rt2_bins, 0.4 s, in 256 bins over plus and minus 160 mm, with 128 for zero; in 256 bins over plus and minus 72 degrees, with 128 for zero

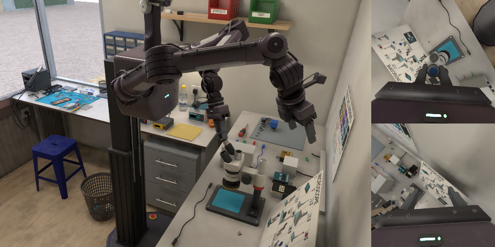R 677 -217 496, 35 31 -88, 67 -74 0, 76. L 401 -69 335, 37 -25 -90, -65 62 -44, 29. Base. Camera 649 -1051 904, -34 82 -46, 92 40 3

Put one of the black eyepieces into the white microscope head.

0 128 129 128 128 128 128 79 127 125 126 128 128 125 255 128 128 128
